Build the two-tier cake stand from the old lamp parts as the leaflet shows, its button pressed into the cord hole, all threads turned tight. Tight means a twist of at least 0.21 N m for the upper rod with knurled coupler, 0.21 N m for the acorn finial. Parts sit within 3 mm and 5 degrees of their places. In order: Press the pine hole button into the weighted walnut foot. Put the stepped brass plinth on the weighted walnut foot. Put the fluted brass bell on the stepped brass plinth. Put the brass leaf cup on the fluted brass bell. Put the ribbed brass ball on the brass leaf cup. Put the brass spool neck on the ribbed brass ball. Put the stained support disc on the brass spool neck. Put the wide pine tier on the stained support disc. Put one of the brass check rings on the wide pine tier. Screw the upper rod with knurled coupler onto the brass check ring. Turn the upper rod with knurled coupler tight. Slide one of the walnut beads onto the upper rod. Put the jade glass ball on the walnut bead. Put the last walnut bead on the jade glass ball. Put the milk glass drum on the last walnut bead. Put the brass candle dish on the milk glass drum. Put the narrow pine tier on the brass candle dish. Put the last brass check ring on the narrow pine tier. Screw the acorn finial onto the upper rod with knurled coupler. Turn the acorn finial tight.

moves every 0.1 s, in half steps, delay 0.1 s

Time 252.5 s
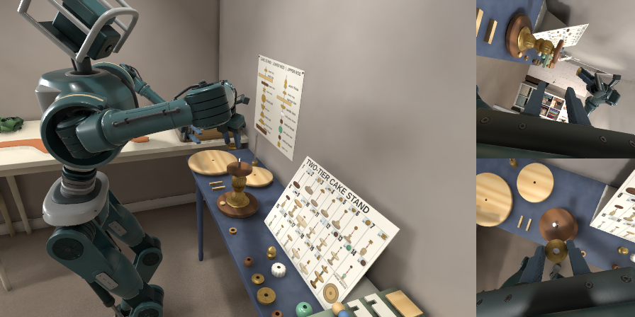C526 R502612499520594528581500441037e488550409 L463633561565513425517402498034e372576606

L458534555496444491500
L462532553500442490500
L464530552502442491500
R500498500 L462530553505442493500
L462530553507442493500
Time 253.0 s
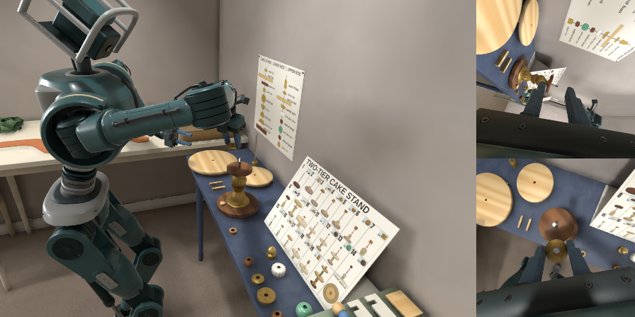C526 R502612499520594528581500441037e488550409 L452642575595505468507400506034e366573604

L462530553509442492500
L461530551509446494500
L464526546507450496500
L472520534505460497500
L482514522504474497500
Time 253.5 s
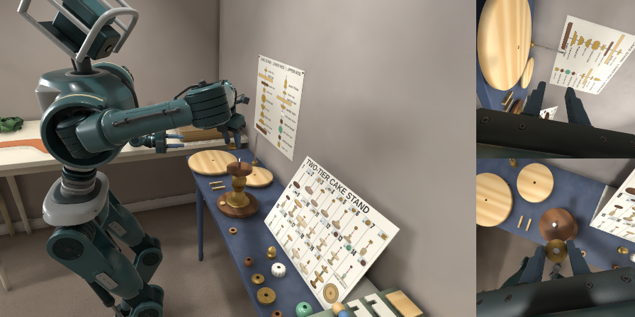C526 R502612499520594528581500441037e488549409 L442649587599501515501400501034e371581605

L492506512502486500500
L497502505
hold
hold
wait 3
L504498499
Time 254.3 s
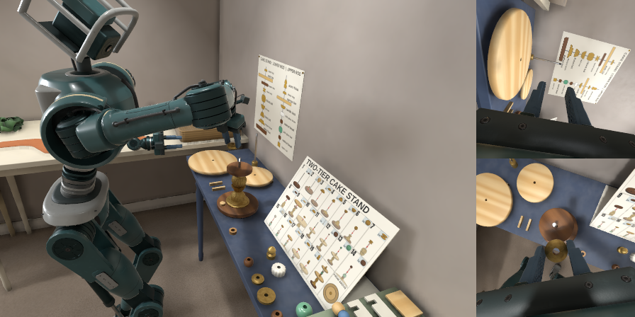C526 R502612499520594528581500441037e488549409 L441650589598500521500400500034e372582605

hold
hold
hold
L502524500
L506552499
L508576498
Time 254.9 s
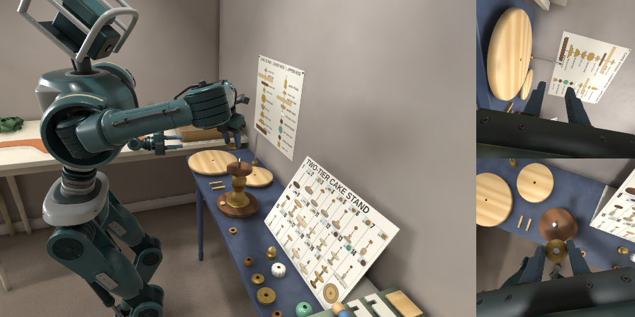C526 R502612499520594528581500441037e488549409 L442653588598500521500400500034e375587605

L508588500500500498500
L510588498
L510578498
L506558499
L502536500
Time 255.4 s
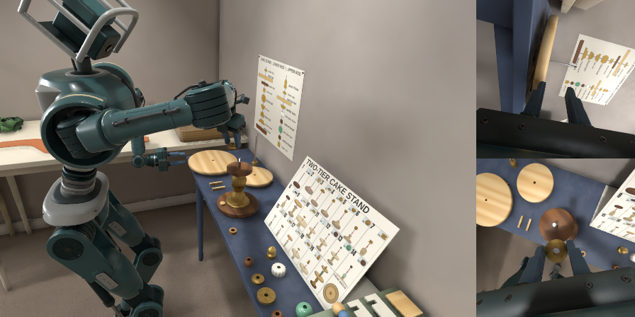C526 R502612499520594528581500441037e488549409 L444675588598499520499400500034e384606600

L500516500
hold
hold
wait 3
L500500502
Le508498500
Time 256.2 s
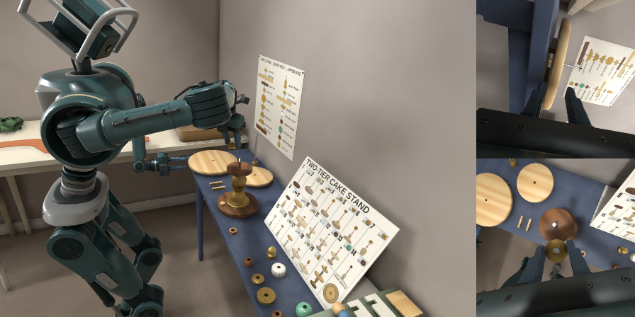C526 R502612499520594528581500441037e488549409 L444679588598500521499400500034e384607599

hold
hold
hold
L509500502
L519498504
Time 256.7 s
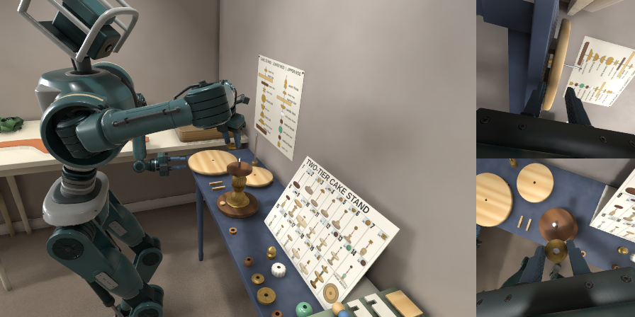C526 R502612499520594528581500441037e488549409 L445679589598500521500400500034e385607599

L525498505
L525498505
R500500500 L527500505
L530500506
L528500507500500502500
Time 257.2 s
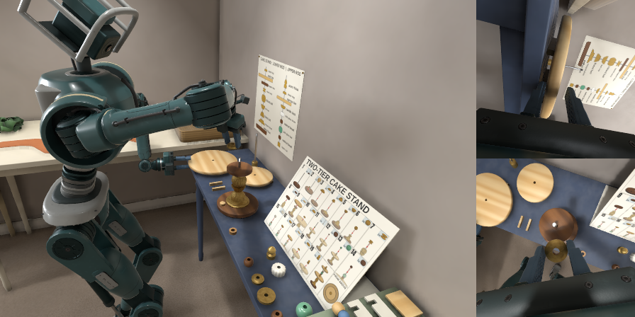C526 R502612499520594528581500441037e488549409 L453678590598499521499400500034e387607599

L524498505500500502473
L515498501
hold
hold
hold
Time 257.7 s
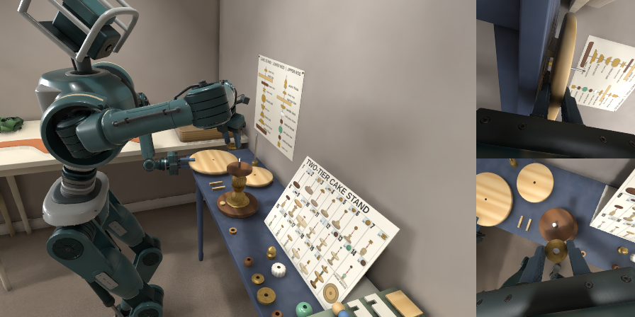C526 R502612499520594528581500441037e488549409 L456678591598501521501400500018e388607599

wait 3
L500496500
hold
hold
L500470498
L503442495501504496500
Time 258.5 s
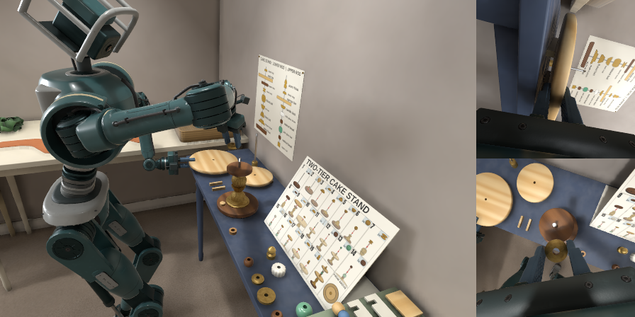C526 R502612499520594528581500441037e488549409 L456676590598502521502400500018e387605600

L514422489501514494500
L522414477501524494500
L527416470501530496500
L530424467499534496500
L530428465499534494500
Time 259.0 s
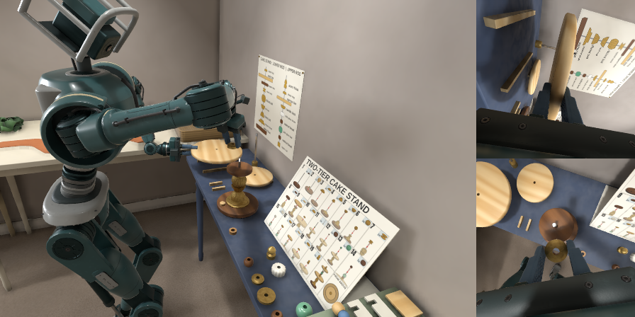C526 R502612499520594528580500441037e488549409 L461656584600502497502400500018e379587605

L530430465499534494500
L532430465499534494500
L530428465499534494500
L528428466499534494500
L530430465497534495500
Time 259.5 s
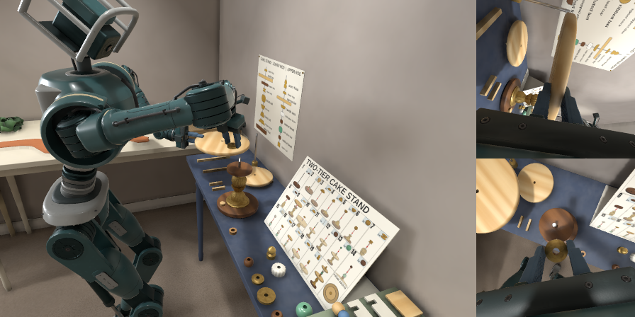C526 R502612499520594528581500441037e488549409 L469637575593502464502400499018e372578606

L531432461497534496500
L532436455499534496500
L537444442499534494500
L545456428497534496500
L547472419495528497500
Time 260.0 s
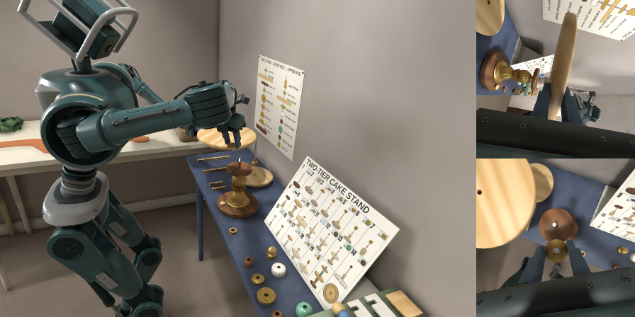C526 R502612499520594528580500441037e488549409 L479622560576502435501400498018e377578606

L548486413495522497500e572524504
L549494409497520496500
L549494409499520496500
L542498416498518498500
L538496425496516499500
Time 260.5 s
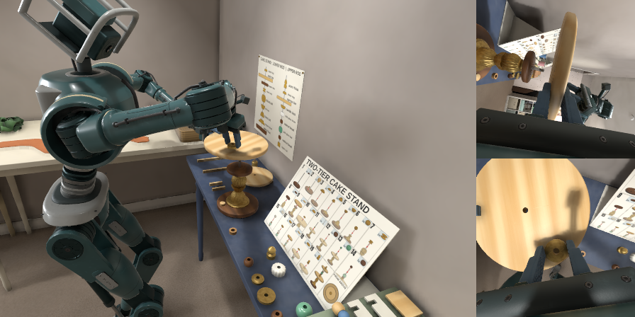C526 R502612499520594528580500441037e488550409 L492621536562502422501400498018e397585605

L530498445498512498500
L518498466497508496500
L507498486
hold
L500496500
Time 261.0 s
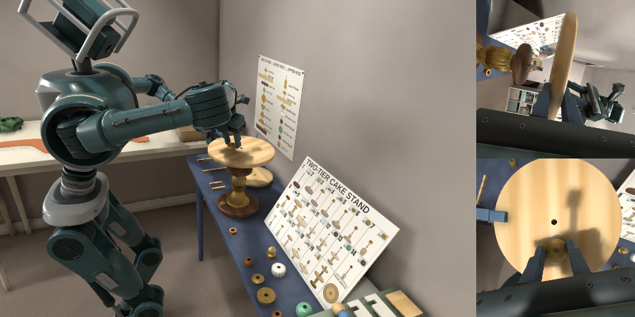C526 R502612499520594528581500441037e488550409 L497621528557501418501400499018e406587603

hold
L498498500
L494508501
L492518502
L494524501
L498522500
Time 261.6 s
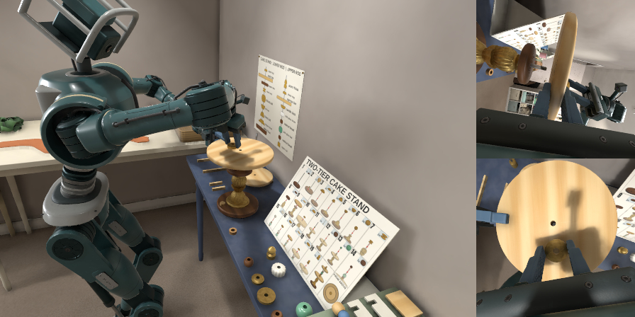C526 R502612499520594528581500441037e488550409 L496625528557501418500400499018e405589603

L500522500e511512494
L500520500495500497500e511506496
L500522500e509512494
L500522498e505516495
L500522498e505514495
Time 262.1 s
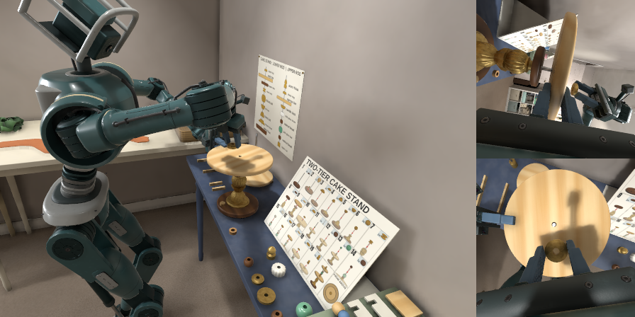C526 R502612499520594528580500441037e488549409 L496631528557500418500400500018e408591602

L500520498e505514495
L500518500e505512495
L500518500e503512495
Le502506498
L500500498
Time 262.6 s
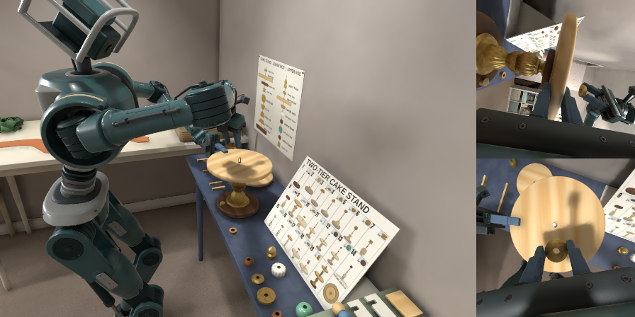C526 R502612499520594528581500441037e488549409 L496637528557500418500400500018e409594601

hold
hold
R509516513 L500498500
R519532525 L500502500500500500518
R523542534
R526544536502498498500
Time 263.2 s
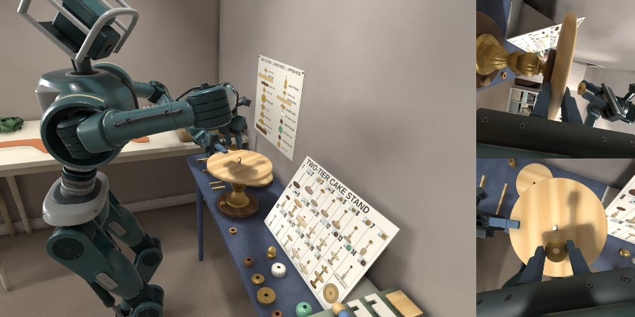C526 R505617503520594527581500441037e489553415 L496637528557501418500400499024e409594601

R522540530
R517534523 L496500503
R509528515 L484498522
R503522505 L470500545500500500509
R500518502 L471506561510498498500
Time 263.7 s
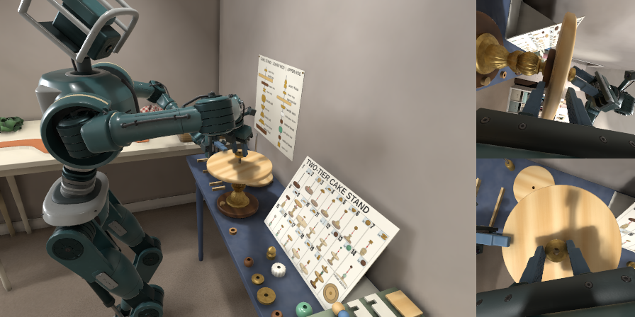C526 R510627509520594528581500442037e491559420 L494637531557500418500400500037e405592602

R500520500e501504504 L481514567520496496500
R500520500e501504504 L499518557527496494500
R500518498e501506504 L515522544534496495500
R500518498 L522524538536498497500
R500516500 L524524538536498497500
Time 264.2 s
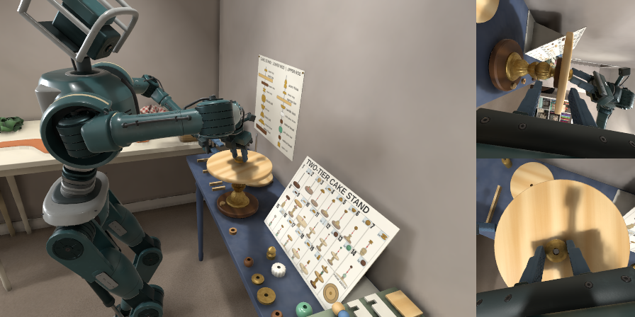C526 R510632509521594528581500442037e491561421 L492641546560517422497403476045e401587604

R500510500 L524526538536498497500
L522526538536500497500
L524526540536500497500
L527526542536498497500
L527528544536498497500
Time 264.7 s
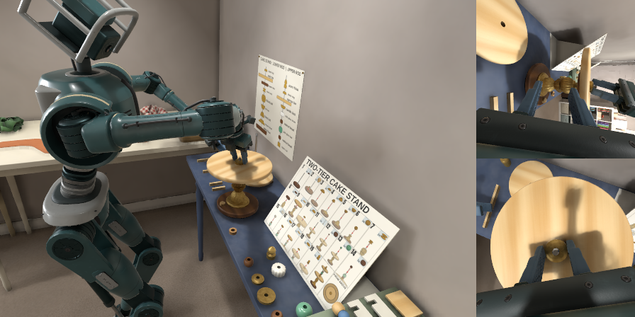C526 R510633509521594529581500442037e491562421 L499648557562540432494417445045e404583604

L527528545536498497500
L528530549536494495500
L531530551535492493500
L533530551533490491500
L533530553533488491500
